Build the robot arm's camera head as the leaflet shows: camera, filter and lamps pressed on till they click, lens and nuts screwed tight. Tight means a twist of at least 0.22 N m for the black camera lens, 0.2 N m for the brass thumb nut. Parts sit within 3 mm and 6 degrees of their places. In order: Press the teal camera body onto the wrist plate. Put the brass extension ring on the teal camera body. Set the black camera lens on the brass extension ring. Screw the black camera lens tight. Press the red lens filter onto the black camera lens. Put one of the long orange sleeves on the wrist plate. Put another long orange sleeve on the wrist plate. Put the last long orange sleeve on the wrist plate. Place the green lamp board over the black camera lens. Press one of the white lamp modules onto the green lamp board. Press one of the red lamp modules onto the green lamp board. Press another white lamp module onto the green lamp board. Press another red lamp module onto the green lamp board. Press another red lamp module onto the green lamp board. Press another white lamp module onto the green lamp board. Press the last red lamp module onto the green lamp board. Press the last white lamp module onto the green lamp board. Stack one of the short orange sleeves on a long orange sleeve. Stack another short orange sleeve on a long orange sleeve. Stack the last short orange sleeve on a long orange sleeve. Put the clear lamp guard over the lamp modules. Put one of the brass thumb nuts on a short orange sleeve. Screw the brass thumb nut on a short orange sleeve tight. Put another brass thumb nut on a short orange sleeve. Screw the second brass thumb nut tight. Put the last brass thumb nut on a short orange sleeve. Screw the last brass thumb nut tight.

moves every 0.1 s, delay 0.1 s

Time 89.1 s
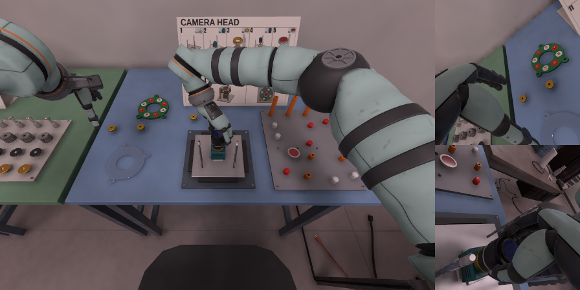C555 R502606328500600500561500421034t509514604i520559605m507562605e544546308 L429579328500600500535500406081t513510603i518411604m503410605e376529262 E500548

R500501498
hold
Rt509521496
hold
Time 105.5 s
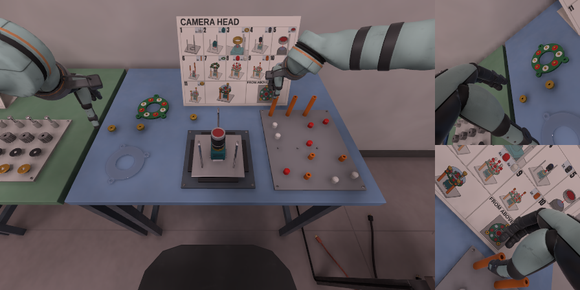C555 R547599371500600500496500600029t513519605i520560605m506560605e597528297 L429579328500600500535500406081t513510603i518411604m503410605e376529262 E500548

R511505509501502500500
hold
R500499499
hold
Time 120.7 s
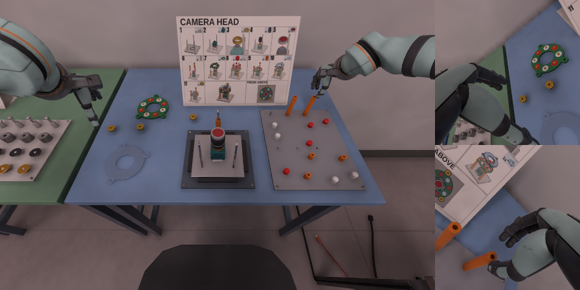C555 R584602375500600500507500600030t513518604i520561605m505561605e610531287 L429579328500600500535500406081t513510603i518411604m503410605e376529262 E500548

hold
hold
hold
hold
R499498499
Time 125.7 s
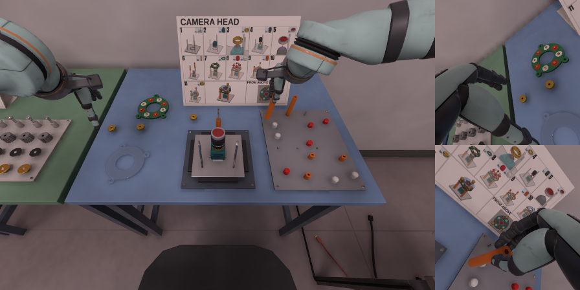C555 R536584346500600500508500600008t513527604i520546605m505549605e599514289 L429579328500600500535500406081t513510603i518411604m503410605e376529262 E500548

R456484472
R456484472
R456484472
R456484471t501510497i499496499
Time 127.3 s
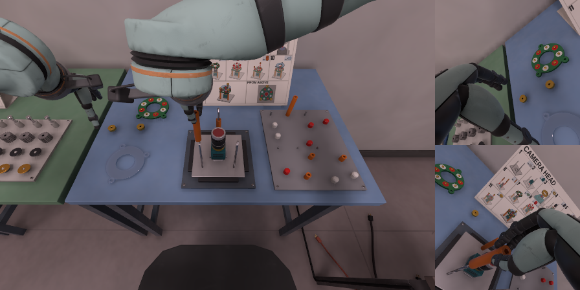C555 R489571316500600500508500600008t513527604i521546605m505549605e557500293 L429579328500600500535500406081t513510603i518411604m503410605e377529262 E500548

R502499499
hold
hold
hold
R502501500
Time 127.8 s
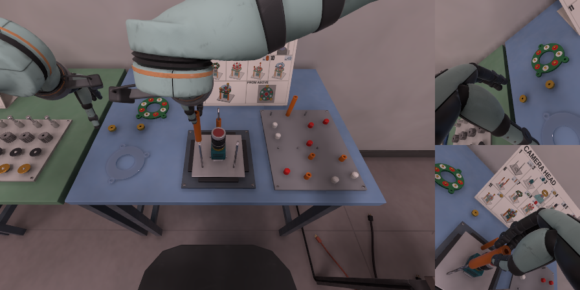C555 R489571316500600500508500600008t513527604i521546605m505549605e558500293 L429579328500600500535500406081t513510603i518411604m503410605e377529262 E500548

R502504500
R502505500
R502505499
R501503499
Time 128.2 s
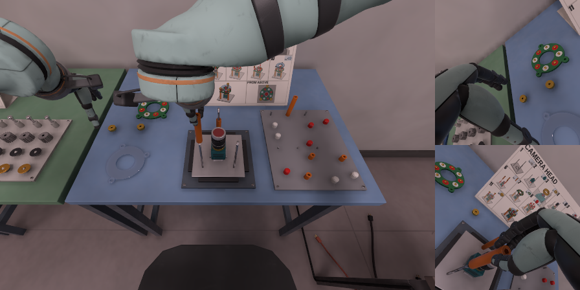C555 R490574317500600500508500600008t513527604i521546605m505549605e557501294 L429579328500600500535500406081t513510603i518411604m503410605e377529262 E500548

hold
hold
R501501498
R501505498
R501506499501500499500
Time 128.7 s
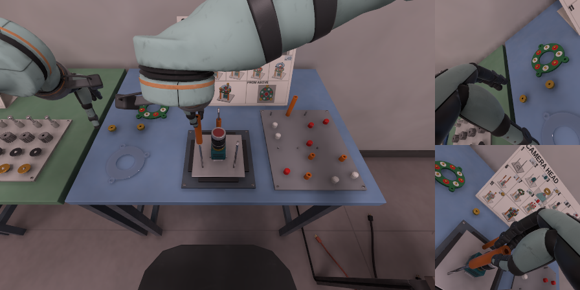C555 R489575317500600500508500600008t513527604i521546605m505549605e557502294 L429579328500600500535500406081t513510603i518411604m503410605e377529262 E500548

R501505499
R501502499500500500500
hold
hold
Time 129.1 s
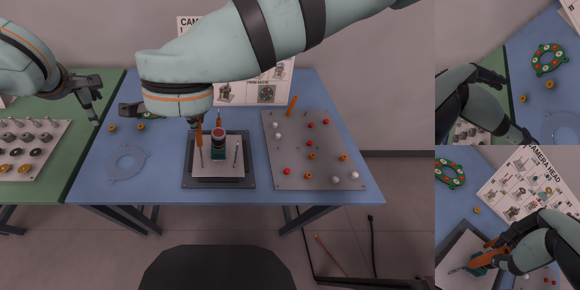C555 R489577317501600500508499600008t513527604i521546605m505549605e556503295 L429579328500600500535500406081t513510603i518411604m503410605e377529262 E500548

R501509498
R501520498
R501527499
R501532499
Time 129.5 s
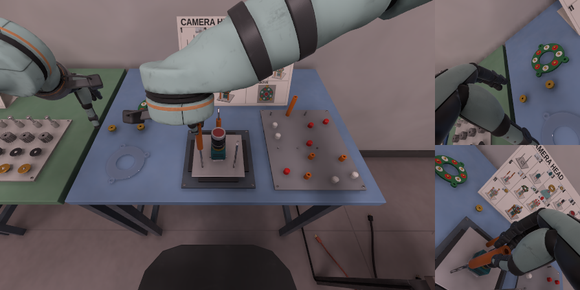C555 R489582317500600500508500600008t513527604i521546605m505549605e554505297 L429579328500600500535500406081t513510603i518411604m503410605e377529262 E500548

R501533499
R502533499
R502532499
R501529499
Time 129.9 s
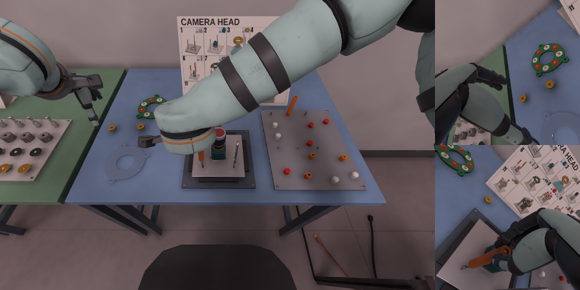C555 R489597317501600500508500600008t514527604i521546605m505548605e550514301 L429579328500600500535500406081t513510603i518411604m503410605e377529262 E500548

R501520499
R502510499
R502503499
Rt499508497i499497499m500496498
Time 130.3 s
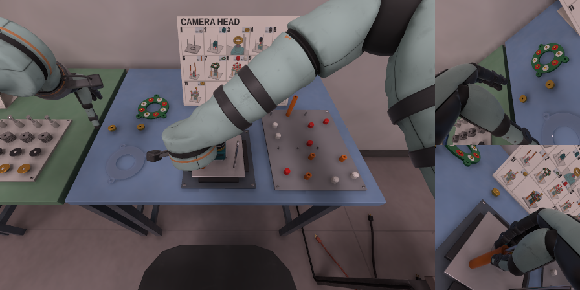C555 R489607317501600500508500600008t514527604i521546605m505548605e547520303 L429579328500600500535500406081t513510603i518411604m503410605e377529262 E500548

Rt500503499i499499499m500499499
Rt500499500i500501500m500501500
Rt500499500i500501500m500501500
Rt500498500i500502500m500502500
Rt500498500i500502500m500503500
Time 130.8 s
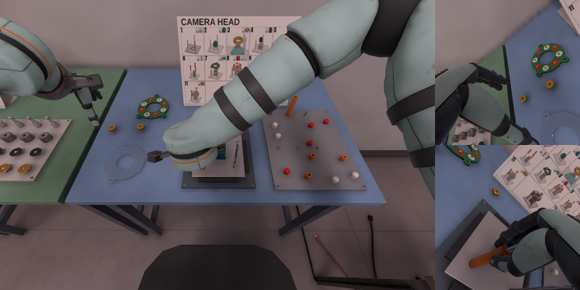C555 R490607317500600500508500600011t514525604i521547605m505549605e548520303 L429579328500600500535500406081t513510603i518411604m503410605e377529262 E500548

Rt500495500i500508500m500507500
Rt499494500i500510500m500507500
Rt499496500
Rt499500500
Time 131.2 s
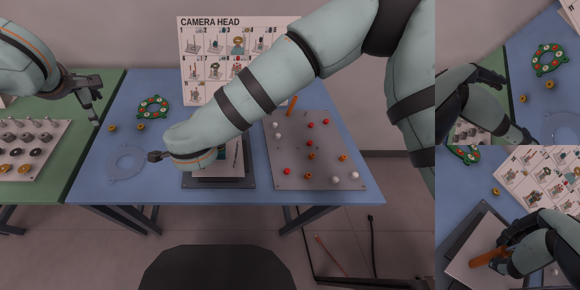C555 R490607317500600500508500600021t513521604i521554605m505555605e547520303 L429579328500600500535500406081t513510603i518411604m503410605e377529262 E500548

hold
hold
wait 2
R501487499
R501473499
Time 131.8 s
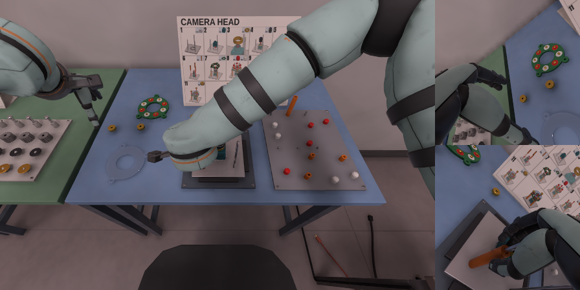C555 R490607317500600500508500600025t513521604i521559605m505558605e547520303 L429579328500600500535500406081t513510603i518411604m503410605e377529262 E500548

R501460499
R503453500t500497500i499502500m501503500
R510454506500503500500
R519461513500506500500t500498500
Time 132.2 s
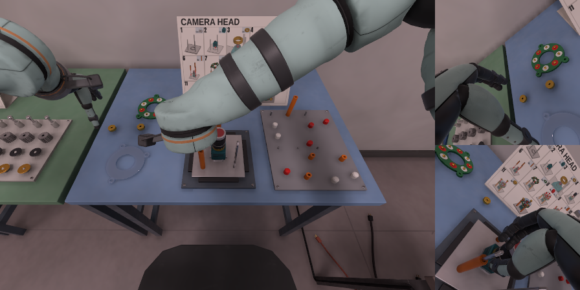C555 R490591317500600501508499600026t513520604i520559605m505558605e552510299 L429579328500600500535500406081t513510603i518411604m503410605e377529262 E500548

R530477521500510500500m500501500
R538493526500514500500
R542503529500515500500
R542506529500515500500
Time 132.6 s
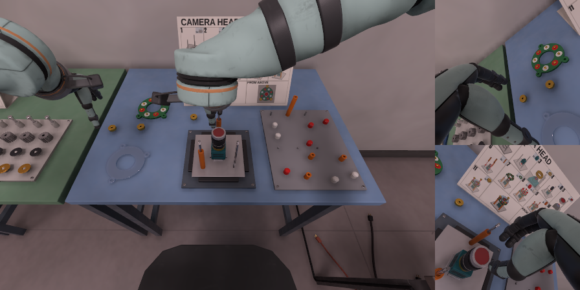C555 R502581326500600500523500597030t513518604i520560605m506561605e564504296 L429579328500600500535500406081t513510603i518411604m503410605e377529262 E500548

R542507529500514499500
R542507528500514499500
R542507529501515500500
R543508529501515500500
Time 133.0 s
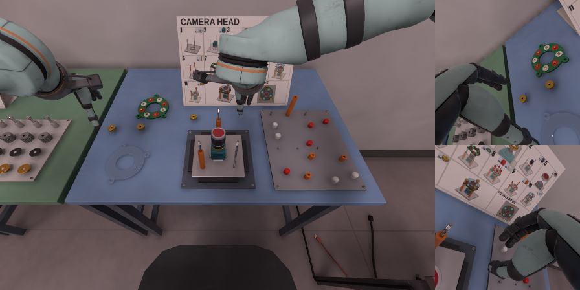C555 R520585339500600499544501590030t513518604i520561605m506561605e573508297 L429579328500600500535500406081t513510603i518411604m503410605e376529262 E500548

R543507529501514500500
R542507529501514500500
R542507529501515499500
R542507529500515499500
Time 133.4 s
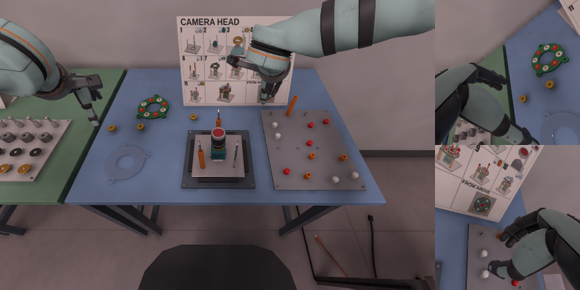C555 R538588353499600500563501578030t513518604i520561605m506561605e581512297 L429579328500600500535500406081t513510603i518411604m503410605e376529262 E500548

R542507529500514500500
R541508528501514500500
R540510528501515499500
R537513526501514499500
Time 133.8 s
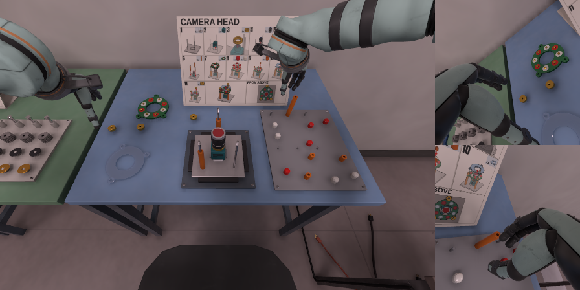C555 R556592366499600499578501562030t513518604i520561605m506561605e584519299 L429579328500600500535500406081t513510603i518411604m503410605e376529262 E500548

R525519517501509500500
R512521507
R504513501
hold
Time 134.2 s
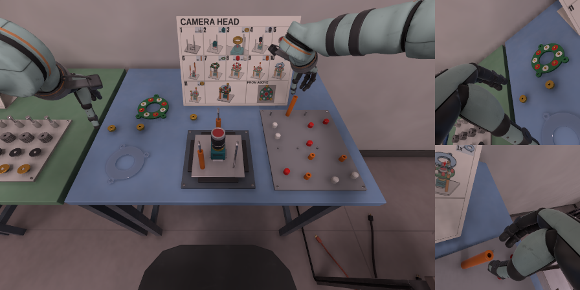C555 R567601374499600499586501550030t513518604i520561605m506561605e583527302 L429579328500600500535500406081t513510603i518411604m503410605e376529262 E500548

hold
hold
R500507501
R501515502500499500500
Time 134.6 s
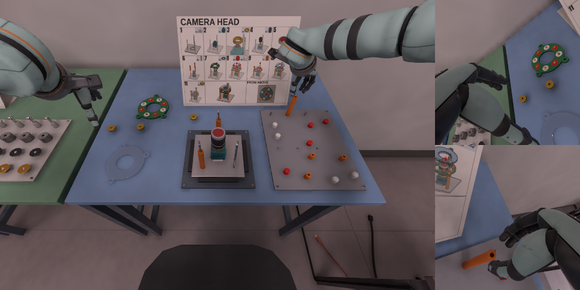C555 R568602375500600500586500551030t513518604i520561605m506561605e583528303 L429579328500600500535500406081t513510603i518411604m503410605e376529262 E500548

R501516501
R501513499
R500507498501500500500
hold
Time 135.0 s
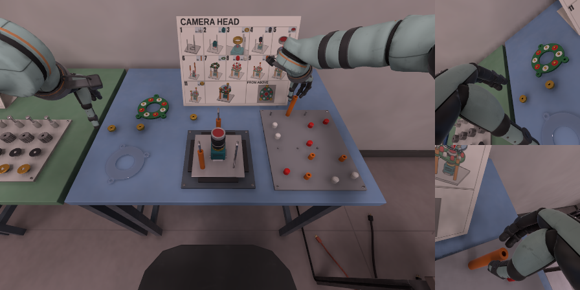C555 R568608375500600500586500551030t513518604i520561605m506561605e582532304 L429579328500600500535500406081t513510603i518411604m503410605e376529262 E500548

hold
hold
Rt500505500i500495500m500495500
hold
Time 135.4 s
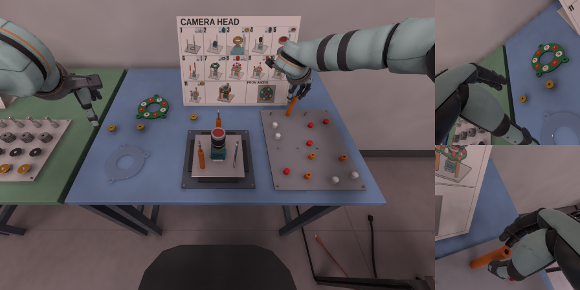C555 R568609375500600501586500551030t513518604i520560605m506561605e582532304 L429579328500600500535500406081t513510603i518411604m503410605e376529262 E500548

Rt500505500i500495500m500495500
Rt500504500i500495500m500495500
Rt500504500i500495500m500495500
Ri500495500m500495500
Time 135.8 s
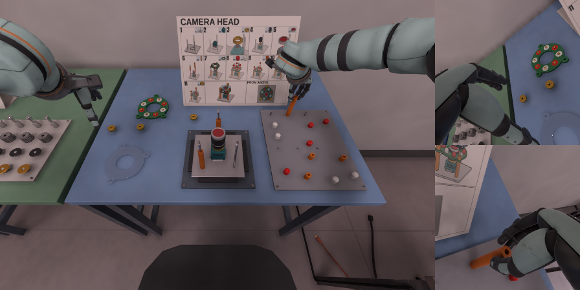C555 R568609375500600500586500551017t513524604i520554605m506554605e582532304 L429579328500600500535500406081t513510603i518411604m503410605e376529262 E500548

Rt500504500i500495500m500495500
Rt500504500i500495500m500494500
Rt500499500i500495500m500500499
Ri500494500
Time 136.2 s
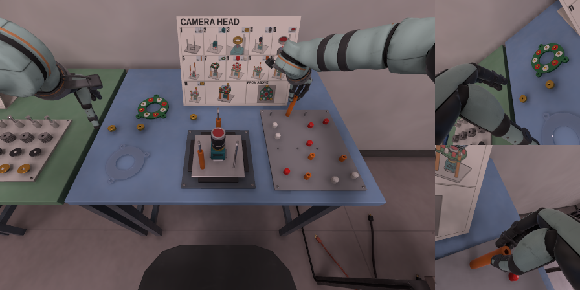C555 R568609375500600501586500551010t513526605i520548606m506550606e582532304 L429579328500600500535500406081t513510603i518411604m503410605e376529262 E500548

Ri500494500
Rt500507498i500499499m500495499
Rt501511498i499498498m499493499
Rt500508499i500501499m500495500
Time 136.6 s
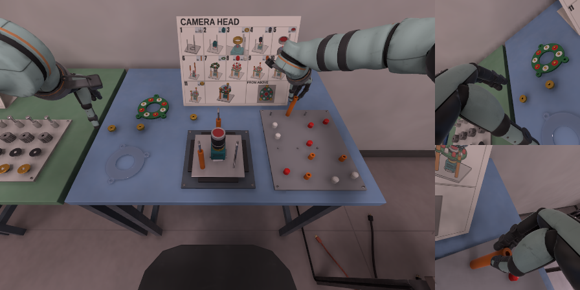C555 R568609375500600500586500551008t513526604i520543605m506550605e582532304 L429579328500600500535500406081t513510603i518411604m503410605e376529262 E500548

Ri500500499m500495498
Rt500507498i500499499m500494497
Rt500508498m499493497
hold
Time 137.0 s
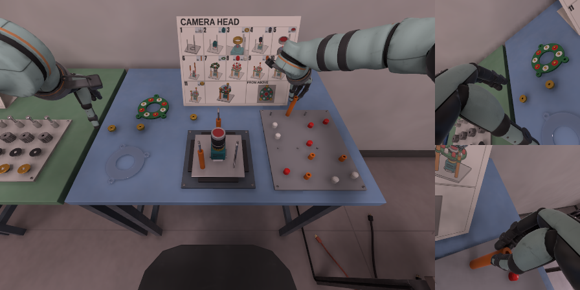C555 R568609375500600501586500551007t513527605i520544604m506550606e582532304 L429579328500600500535500406081t513510603i518411604m503410605e376529262 E500548

Rt500508497
R501494499
R501486499t499508497m500493497
R500479498
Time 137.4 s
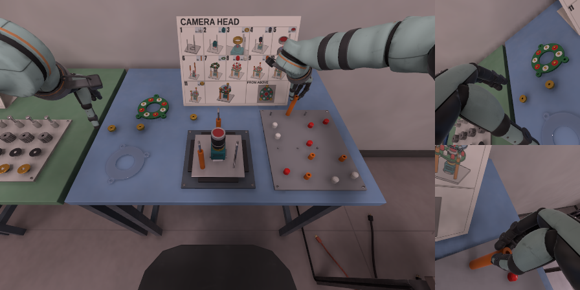C555 R568608375500600500586500551006t514528604i520544604m505550606e582532304 L429579328500600500535500406081t513510603i518411604m503410605e376529262 E500548

R498473496t499509498
R490473487m500492496
R477476475e500482494
R469478467t499510497m499491496
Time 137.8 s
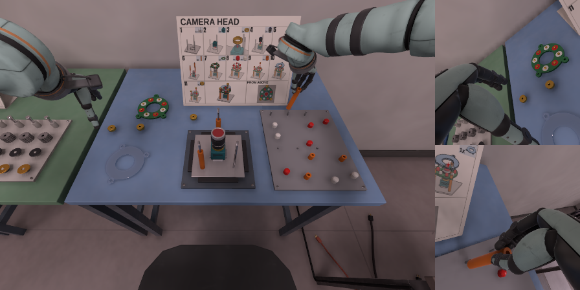C555 R564597372500600501586500551007t513528605i520544604m506550606e583525302 L429579328500600500535500406081t513510603i518411604m503410605e376529262 E500548

R467479464t499511496
R467480464
R467480464
R466480464
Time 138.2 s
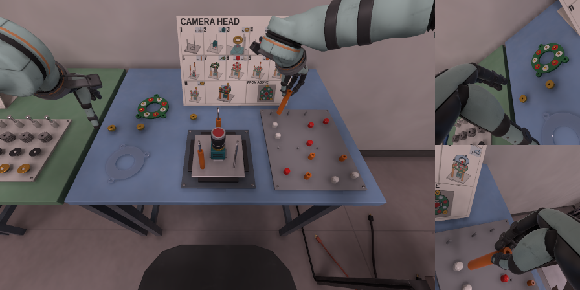C555 R550589356500600501586499551006t514528604i520544604m505550606e582515298 L429579328500600500535500406081t513510603i518411604m503410605e376529262 E500548

R466480464
R467480464
R467480464
R467480464t498509497m500490495
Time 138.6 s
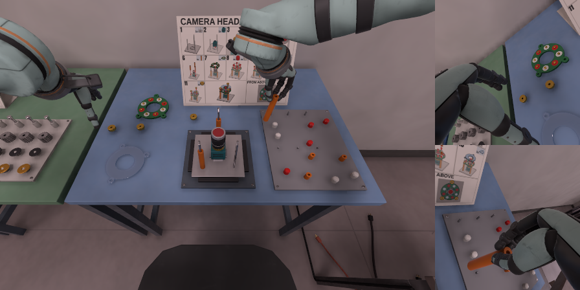C555 R535580341500600501586499551006t514528604i520544604m505550606e576507295 L429579328500600500535500406081t513510603i518411604m503410605e376529262 E500548

R467480464
R467480464
R467480464
R472486468
